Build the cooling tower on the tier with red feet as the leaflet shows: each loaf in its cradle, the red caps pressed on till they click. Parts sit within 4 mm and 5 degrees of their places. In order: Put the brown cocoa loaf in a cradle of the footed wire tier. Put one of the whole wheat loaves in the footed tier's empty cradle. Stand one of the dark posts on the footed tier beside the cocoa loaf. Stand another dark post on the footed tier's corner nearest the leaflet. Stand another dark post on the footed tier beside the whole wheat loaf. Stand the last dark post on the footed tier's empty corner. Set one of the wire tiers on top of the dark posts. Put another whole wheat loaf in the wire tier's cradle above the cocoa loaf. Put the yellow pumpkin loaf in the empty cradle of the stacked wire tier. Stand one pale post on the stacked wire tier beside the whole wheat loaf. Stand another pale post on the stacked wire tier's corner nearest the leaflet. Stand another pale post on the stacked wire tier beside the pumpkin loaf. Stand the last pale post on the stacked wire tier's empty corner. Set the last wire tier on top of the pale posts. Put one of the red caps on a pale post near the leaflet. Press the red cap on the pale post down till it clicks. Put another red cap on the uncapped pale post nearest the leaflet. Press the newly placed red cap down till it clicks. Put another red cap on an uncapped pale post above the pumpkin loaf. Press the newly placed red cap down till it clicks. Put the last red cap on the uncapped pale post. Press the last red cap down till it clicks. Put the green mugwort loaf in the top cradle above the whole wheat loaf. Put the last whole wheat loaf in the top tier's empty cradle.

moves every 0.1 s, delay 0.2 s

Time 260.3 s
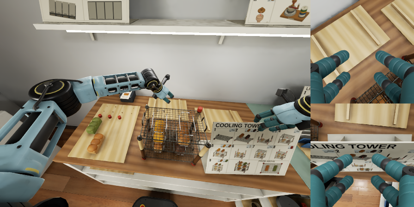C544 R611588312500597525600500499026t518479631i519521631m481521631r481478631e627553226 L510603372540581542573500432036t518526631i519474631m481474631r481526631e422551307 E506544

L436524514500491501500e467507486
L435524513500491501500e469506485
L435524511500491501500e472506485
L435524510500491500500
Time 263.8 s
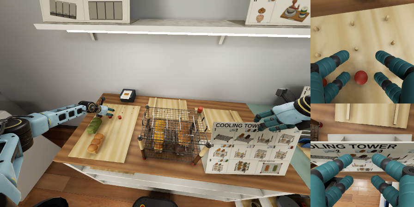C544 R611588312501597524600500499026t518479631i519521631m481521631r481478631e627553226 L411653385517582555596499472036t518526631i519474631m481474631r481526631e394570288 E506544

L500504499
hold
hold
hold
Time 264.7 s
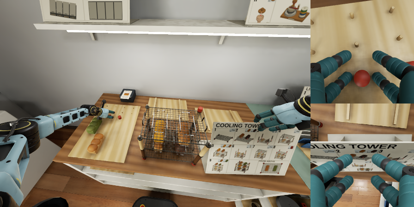C544 R611588312501597524600500499026t518479631i519521631m481521631r481478631e627553226 L411656384516582555596499472026t518520631i519478631m481478631r481522631e395572288 E506544

Lt500497499i500505499m500505499r500496499
Lt500492497i500511496m500511496r500489496
Lt501500500i500501500m500502500r500498500
Lt500502501i500498501
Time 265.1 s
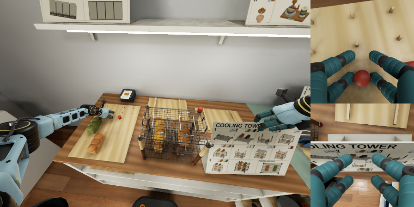C544 R611588312501597524600500499026t518479631i519521631m481521631r481478631e627553226 L411656384516582555596499472013t518515630i519485630m481482631r481518631e395572288 E506544

L500497498r500498501
L500485498m500502500
L500470499
L500452499r500497499
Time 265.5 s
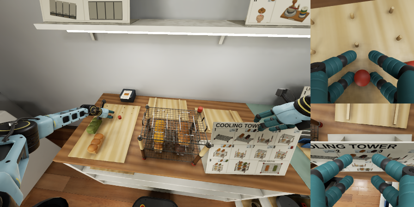C544 R611588312501597524600500499026t518479631i519521631m481521631r481478631e627553226 L411655384516582555596499472017t518516631i519484631m481482631r481518632e394571288 E506544

L500441499m500503499
L500433499
L501431499m500504499r500497499
L502431498
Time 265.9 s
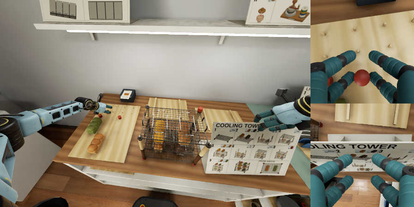C544 R611588312501597524600500499026t518479631i519521631m481521631r481478631e627553226 L411637384516582555596500472017t518517631i519483631m481482631r481518632e388562284 E506544

L506432497r500496499
L515435493500501500500m500504499
L527440488500503500500r500496498
Re500499502 L540452482500506500500e497485496
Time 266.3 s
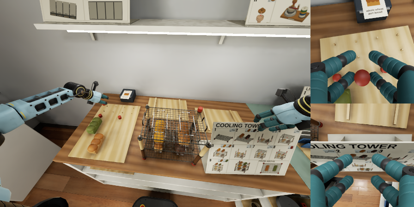C544 R611588312501597524600500499026t518479631i519521631m481521631r481478631e628553226 L413614383516582556596500472017t518517631i519483631m481482631r481518632e384555279 E506544

L550463478499509500500r500496498
L557475475499510500500m500505499
L560483473499509500500
L562487473500509500500r500495499
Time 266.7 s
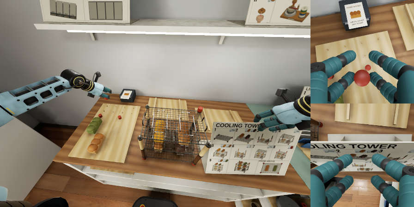C544 R611588313501597524600500499026t518479631i519521631m481521631r481478631e627553226 L428599377520582554593500464017t518517631i519483631m481482631r481518631e383551278 E506544

L562488472500509499500m500505498
L563489471500509499500
L562489470499509499500e512493516
L561489469499509500500e515490518
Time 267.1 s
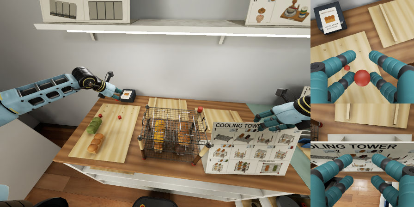C544 R611588313501597524600500499026t518479631i519521631m481521631r481478631e627553226 L450595368525582552589500455017t518517631i519483631m481483631r481518631e385550281 E506544

L560489469499509500500r500494498
L559490468500509500500
L558489466500509499500
L557489465500509499500r500494498
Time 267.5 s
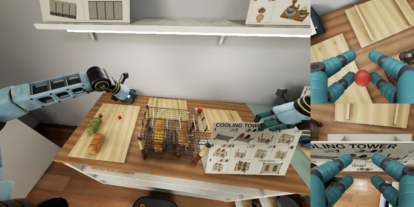C544 R611587312501597524600500499026t518479631i519521631m481521631r481478631e627553226 L471591357530582548584501446017t518517631i519483631m481483631r481518631e391546287 E506544

L556489463500509499500
L556489463500508500500m500505498e530488523
L556489462500508500500r500493498e533488523
L555490461500508500500m500506498e536487522
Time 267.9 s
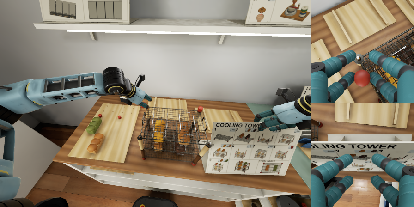C544 R611587313501597524600500499026t518479631i519521631m481521631r481478631e627553226 L491588345535582545578501438017t518517631i519483631m481482631r481518631e399544295 E506544

L554490459499508499500m500506499e538489520
L553490458500508499500e541488518
L552490458500508499500
L551490458500508499500
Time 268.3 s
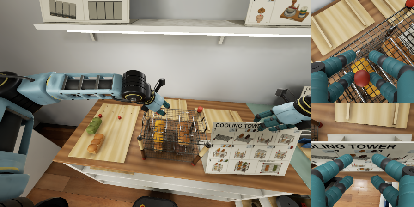C544 R611588312501597524600500499026t518479631i519521631m481521631r481478631e627553226 L511585331539582542572500431017t518517631i519483631m481482631r481517631e413539302 E506544

L551490457500508499500
L551490457500508500500m500507498
L551490457500509500500
L551491457500509499500
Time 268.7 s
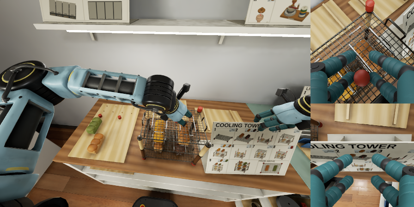C544 R611588313501597524600500499026t518479631i519521631m481521631r481478631e627553226 L529581317543582538566501425017t518517631i519483631m481482632r481517631e430535307 E506544

L550494457500510499500
L544506462500508499500
L535518469m500507497
L522527480
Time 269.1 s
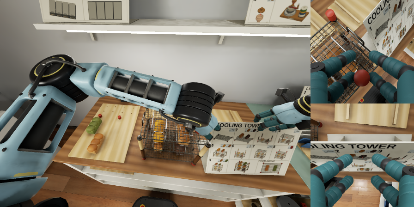C544 R611588313501597524600500499026t518479631i519521631m481521631r481478631e627553227 L547580302546582533557501418017t518517631i519483631m481482632r481517631e448533307 E506544

L510527489500501499500m500508497
L502521496r500493498
L499514498
L498507499
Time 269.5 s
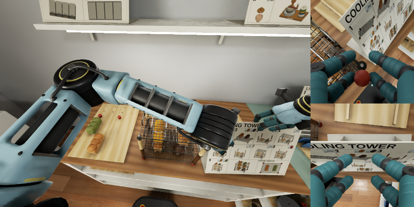C544 R611588313500597524600500499026t518479631i519521631m481521631r481478631e627553227 L553589297547582532556501417017t518517631i519483631m481483631r481517631e455536306 E506544

Lr500492498
hold
hold
hold
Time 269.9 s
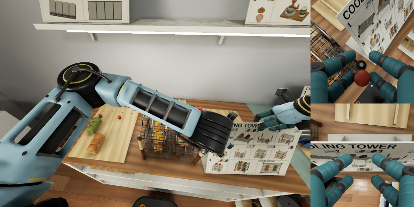C544 R611588313500597525600500499026t518479631i519521631m481521631r481478631e627553227 L553591297547582532556500417017t518517631i519483631m481483631r481517631e456537307 E506544

hold
Lm500508498
L498500499e501497499
L497500499
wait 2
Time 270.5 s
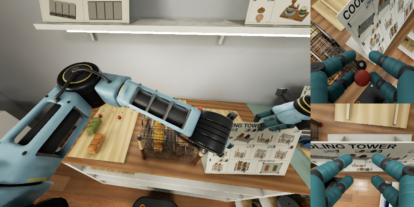C544 R611588313500597524600500499026t518479631i519521631m481521631r481478631e627553227 L553591297547582532556500417017t518517631i519483631m481483631r481517631e456536306 E506544

Lr500491497
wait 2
L500499500
L502500501
L503501502
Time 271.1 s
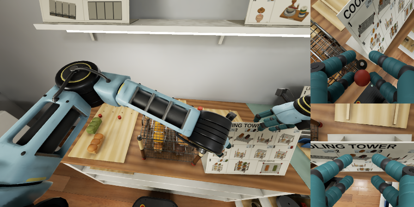C544 R611588313500597524600500499026t518479631i519521631m481521631r481478631e627553227 L553591297547582532556500417017t518517631i519483631m481483631r481517631e455536306 E506544

L504502503
L504501503
L504501503
L504501502
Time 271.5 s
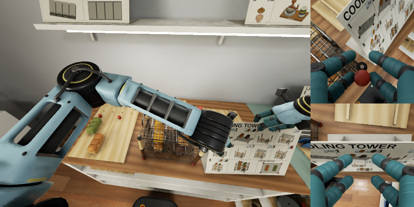C544 R611588313500597525600500499026t518479631i519521631m481521631r481478631e627553227 L554591298547582532556500417017t518517631i519483631m481483631r481517631e456537306 E506544

L504502502
L505501502r500491496
L503502502
L501503501
